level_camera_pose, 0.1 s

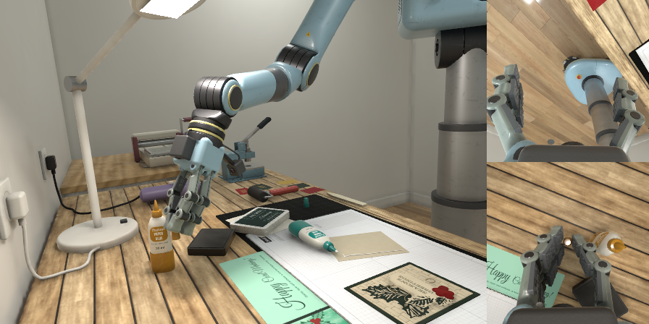R -121 193 506, -34 86 -38, -74 0 67, 12. L 593 77 287, 0 100 0, -93 0 36, 104. Camera 287, -1 19 98, 100 7 0
R470548377466586462426500567012 L648519322500600500407500536104

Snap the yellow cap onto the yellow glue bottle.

R468539379473587458416501555000
